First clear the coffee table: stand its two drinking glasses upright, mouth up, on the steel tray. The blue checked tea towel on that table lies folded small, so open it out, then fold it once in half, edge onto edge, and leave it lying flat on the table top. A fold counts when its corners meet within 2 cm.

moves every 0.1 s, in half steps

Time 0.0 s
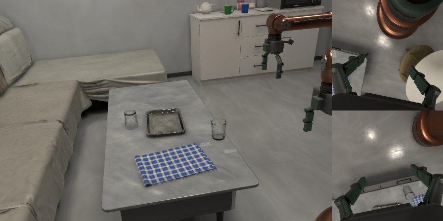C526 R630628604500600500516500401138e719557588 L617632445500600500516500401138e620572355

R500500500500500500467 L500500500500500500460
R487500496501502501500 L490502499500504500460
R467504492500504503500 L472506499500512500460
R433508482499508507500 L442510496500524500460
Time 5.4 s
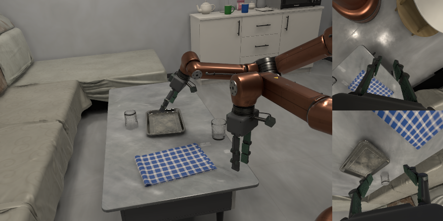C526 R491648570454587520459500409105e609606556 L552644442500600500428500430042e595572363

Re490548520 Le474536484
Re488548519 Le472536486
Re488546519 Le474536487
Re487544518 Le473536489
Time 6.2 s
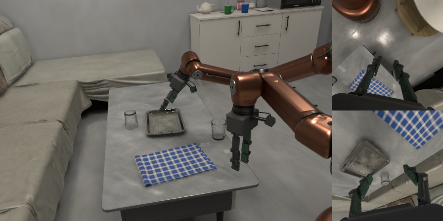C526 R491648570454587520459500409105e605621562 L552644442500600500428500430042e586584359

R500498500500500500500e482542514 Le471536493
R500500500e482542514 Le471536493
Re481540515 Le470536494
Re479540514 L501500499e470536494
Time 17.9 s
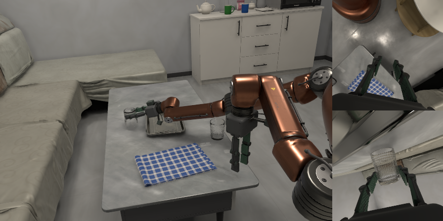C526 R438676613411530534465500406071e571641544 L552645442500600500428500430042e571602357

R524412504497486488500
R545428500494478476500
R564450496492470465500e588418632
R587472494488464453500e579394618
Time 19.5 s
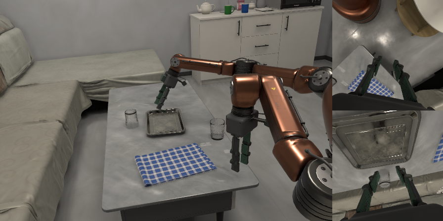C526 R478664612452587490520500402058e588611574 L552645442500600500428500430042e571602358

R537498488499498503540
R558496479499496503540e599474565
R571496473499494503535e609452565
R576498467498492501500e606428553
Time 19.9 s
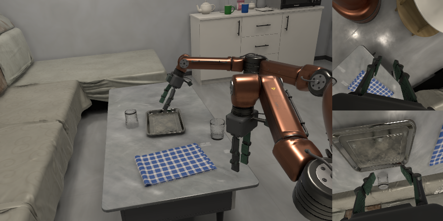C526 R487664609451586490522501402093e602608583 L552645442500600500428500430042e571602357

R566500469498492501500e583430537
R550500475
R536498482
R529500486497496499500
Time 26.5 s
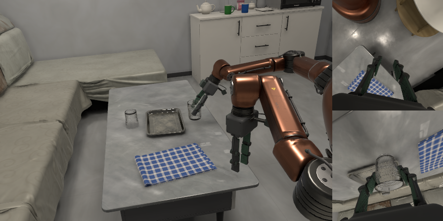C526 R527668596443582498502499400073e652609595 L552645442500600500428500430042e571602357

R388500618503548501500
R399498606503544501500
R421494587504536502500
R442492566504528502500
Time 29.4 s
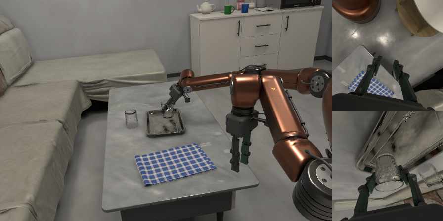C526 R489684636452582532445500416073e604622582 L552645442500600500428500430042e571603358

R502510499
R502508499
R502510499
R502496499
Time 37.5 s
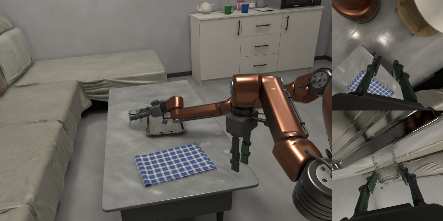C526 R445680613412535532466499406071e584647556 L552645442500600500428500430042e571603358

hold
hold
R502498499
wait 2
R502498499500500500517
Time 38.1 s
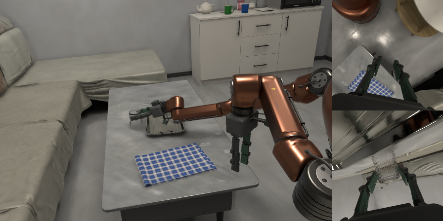C526 R445680612412534532466499406071e585648556 L552645442500600500428500430042e571603357

hold
hold
hold
hold
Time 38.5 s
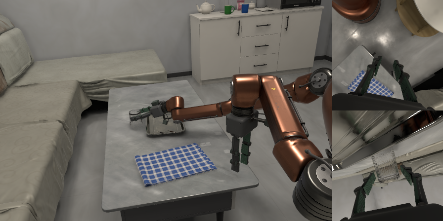C526 R445680612412534532466499406088e585648556 L552645442500600500428500430042e571603357

hold
R496502500
R488508503
R479514504
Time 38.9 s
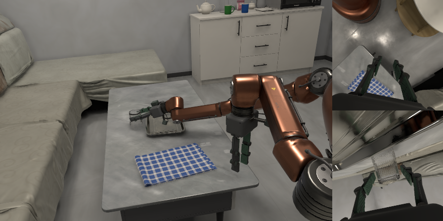C526 R444681613412534532466499406088e583647555 L552645442500600500428500430042e571603357

R477516505
R483508506
hold
hold
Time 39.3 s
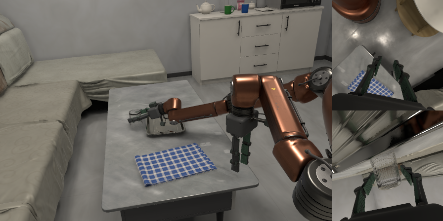C526 R441683614412534532466499406088e576643549 L552645442500600500428500430042e571603357

hold
hold
R500498500500500500470
hold
hold
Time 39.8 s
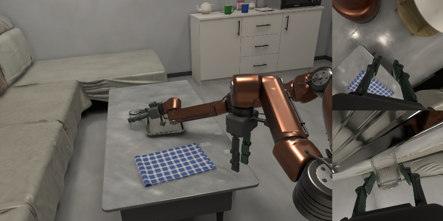C526 R441683614412534532466499406080e575642549 L552645442500600500428500430042e571603358

hold
hold
hold
hold
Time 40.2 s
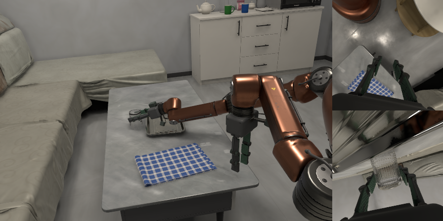C526 R441683614412534532466499406071e575642549 L552645442500600500428500430042e571603357

hold
hold
hold
R500494500
R500476500
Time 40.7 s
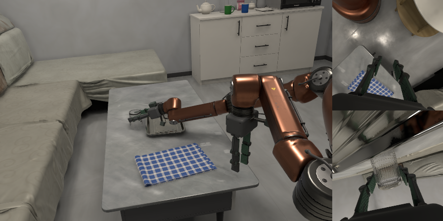C526 R441683614412534532466499406070e575642549 L552645442500600500428500430042e571603357

R501452502499498498500
R509420499498494494500
R523404495496490486500
R552414481490482470500
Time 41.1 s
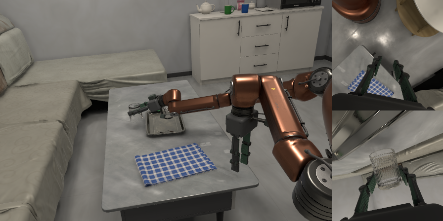C526 R443671614412538529468500405070e581639559 L552645442500600500428500430042e571603357

R583440470488476455500
R613470458486470442500
R632494450487466432500
R639504446489466428500
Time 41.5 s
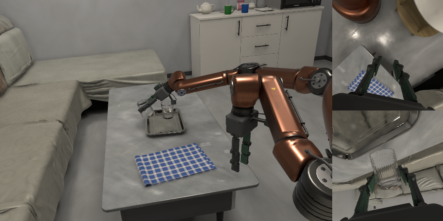C526 R459666609425565514483501402070e595617578 L552645442500600500428500430042e571603357

R641504445490464426500
R641504445493466426500
R639502446495466427500
R639504446499466429500
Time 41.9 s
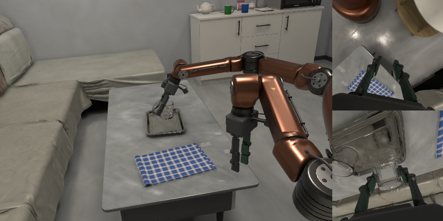C526 R482668600456590500502501400070e599604581 L552645442500600500428500430042e571603357

R640506448504466428500
R643506448507466429500
R644508447511468429500
R644508447514468429500
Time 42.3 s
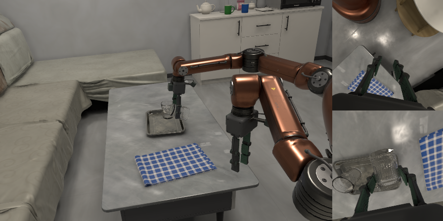C526 R505670591493600500521501402070e599600581 L552645442500600500428500430042e571603358

R643512448518468431500e491490494
R633528455518470436500
R617548460518472443500
R586570471515480457500
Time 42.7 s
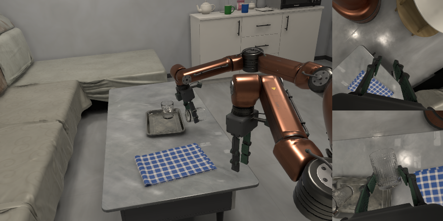C526 R524674585523597510536501407070e598600580 L552645442500600500428500430042e571602358

R552584481510486472500
R525580491505492485500
R509566496502496492500
R503542498
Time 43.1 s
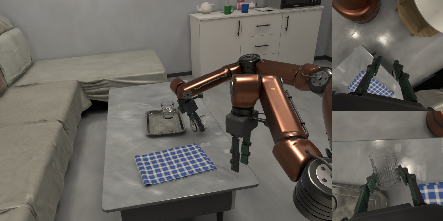C526 R530688582535592516542500409070e595607579 L552645442500600500428500430042e571602357

hold
hold
hold
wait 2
R500500500
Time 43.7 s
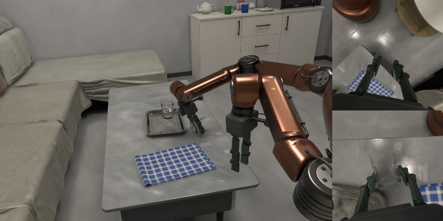C526 R530690582535592516542500409070e594609578 L552645442500600500428500430042e571602357

R500504500
R500508500
R502510499
R502510499
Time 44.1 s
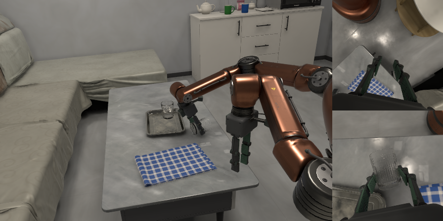C526 R530691582535592516542500409070e594610578 L552645442500600500428500430042e571602357

R502510499
R500496500
hold
hold
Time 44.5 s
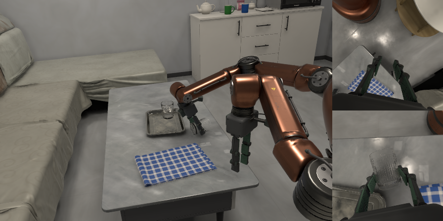C526 R530691582535592516542500409070e594610578 L552645442500600500428500430042e571602357

R502496499
hold
hold
R500498500500500500521
hold
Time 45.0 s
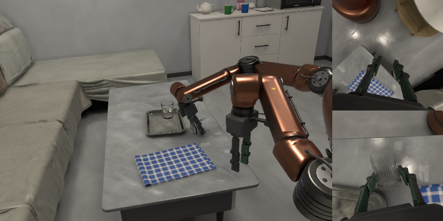C526 R530691582535592516542500409074e594610578 L552645442500600500428500430042e571602357

hold
hold
hold
R502498499
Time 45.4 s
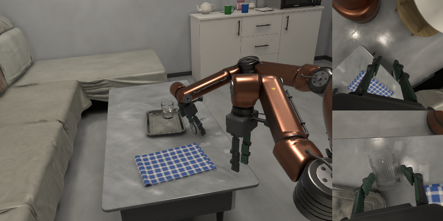C526 R530691582535592516542500409092e594610578 L552645442500600500428500430042e571602357

hold
hold
R502498499499500503500
R503498501496500512500
R504498502491500523500
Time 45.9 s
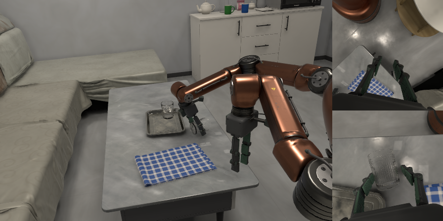C526 R531692582533593515542500409092e595609579 L552645442500600500428500430042e571602357

R508498505483500537500
R509498503478500550500
R511498502471500559500
R510496501469500563500
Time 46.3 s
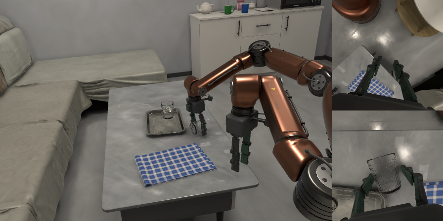C526 R532692583511599506542501409092e609594585 L552645442500600500428500430042e571602358

R509494499467498567500
R510494501469500566500
R510492505469500563500
R508492509475502557500
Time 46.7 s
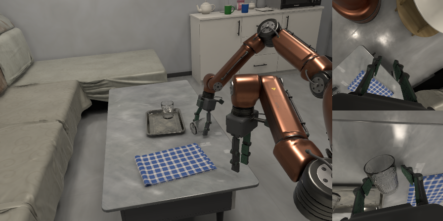C526 R534692583471595486543499410092e618570582 L552645442500600500428500430042e571602357

R505492511482502545500
R504494509489502531500
R503496505494502516500
R501498502
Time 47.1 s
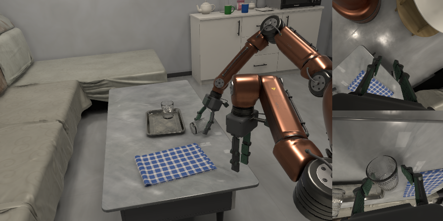C526 R534691584455587480542501409092e621566582 L552645442500600500428500430042e571602357

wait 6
R502500499
hold
hold
R502500499500500500467
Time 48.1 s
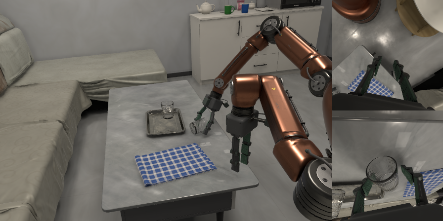C526 R534691584455587480542500409092e621567582 L552645442500600500428500430042e571602357

hold
hold
hold
hold
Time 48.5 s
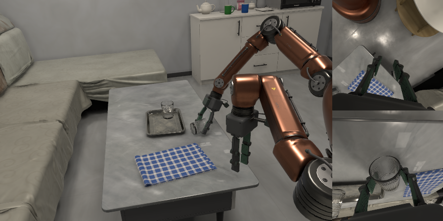C526 R534691584455587480542500409072e621567582 L552645442500600500428500430042e571602357

hold
hold
hold
hold
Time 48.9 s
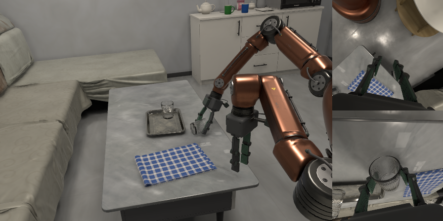C526 R534691584455587480541501409071e621567582 L552645442500600500428500430042e571602357

hold
R500490500
R500472500500498500500
R498446501502494499500
R497418502502490496500
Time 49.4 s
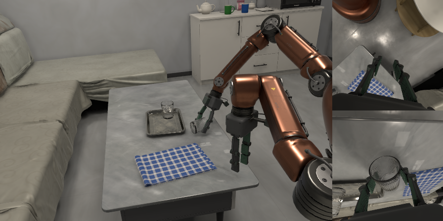C526 R534688584455587480542500409071e622565582 L552645442500600500428500430042e571602357

R488404503505484490500
R472406511512472478500
R454422518522460467500
R441446526531452459500
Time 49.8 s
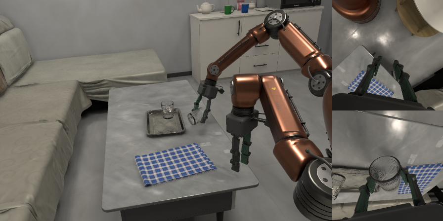C526 R531674585468592479555500416071e623561580 L552645442500600500428500430042e571602357

R434470533538448456500
R430486538544448457500
R426494541547448462500e395682503 Le500502500
R427496538551448465500e378662474
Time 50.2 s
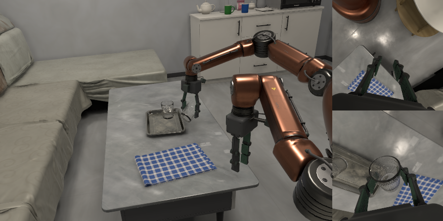C526 R521670590494599492575499434071e610586585 L552645442500600500428500430042e571602357

R425496532554446470500
R425496527558446472500
R424496526559444476500
R424496526561444480500
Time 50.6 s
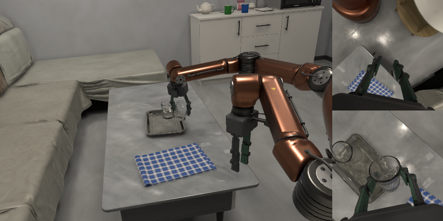C526 R508670597510596526593500463071e591605576 L552645442500600500428500430042e571603358

R424494526562444486500
R424496526563444490500
R424500526563442495500
R426512526564442499500
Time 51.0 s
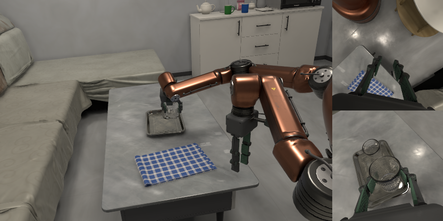C526 R496670601504580559600500493071e582611569 L552645442500600500428500430042e571603358

R433528522559444502500
R446554516549452506500
R460570509538462507500
R476572504523474506500
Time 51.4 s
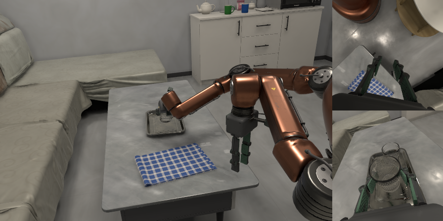C526 R486677605484559579598500520071e583618568 L552645442500600500428500430042e571603358

R488560500512484504500
R497536499506492501500
hold
hold
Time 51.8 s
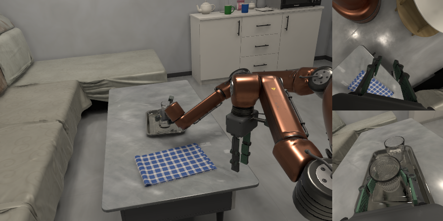C526 R485685606478554581597500526071e583622568 L552645442500600500428500430042e571603358

hold
hold
hold
R501500497
R501504497
